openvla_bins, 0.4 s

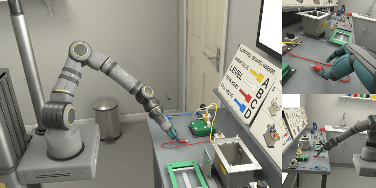R 148 173 1174, 62 69 37, 5 44 -90, 16, tips 13 20 104, 13 59 106, 5 37 62. Base. Camera 718, -6 -89 -45

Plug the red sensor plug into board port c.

133 134 131 128 128 129 50 128 128 128 128 128 128 128 128 128 128 128 128
